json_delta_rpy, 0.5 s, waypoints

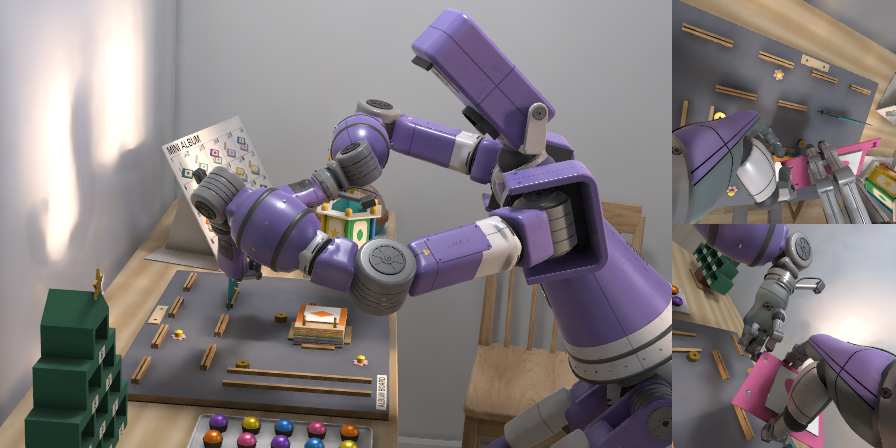R 554 69 187, 43 0 -90, 76 54 36, 84, tips 15 -2 124, 24 98 125, 6 97 125, -10 43 56. L 557 127 183, -54 -80 -28, -36 -8 93, 6, tips 18 -32 106, 18 -63 108, 7 -43 73, -10 -40 65. Base. Camera 365 1854 763, 4 -96 -28, -100 -5 6

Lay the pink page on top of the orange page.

{"right": {"position": {"x": -18.1, "y": 1.0, "z": -10.0}, "rotation": {"roll": -0.5, "pitch": 3.4, "yaw": -6.2}, "grip": 0.72, "thumb": {"thumb_x": 0.9, "thumb_y": 13.3, "thumb_z": 1.0}, "index": {"index_x": 0.2, "index_y": -7.2, "index_z": 1.1}, "middle": {"middle_x": 0.0, "middle_y": -5.0, "middle_z": 0.1}, "ring": {"ring_x": 0.0, "ring_y": -0.8, "ring_z": 0.5}}, "left": {"position": {"x": 2.0, "y": 55.2, "z": 5.0}, "rotation": {"roll": 6.0, "pitch": -18.0, "yaw": -20.2}, "grip": 0.07, "thumb": {"thumb_x": -0.1, "thumb_y": -0.2, "thumb_z": 0.0}, "index": {"index_x": 0.0, "index_y": -0.5, "index_z": -0.2}, "middle": {"middle_x": 0.0, "middle_y": 0.0, "middle_z": 0.5}, "ring": {"ring_x": 0.0, "ring_y": -0.2, "ring_z": -0.1}}, "base": {"forward": -0.5, "left": 0.0, "turn_left": 0.0}}
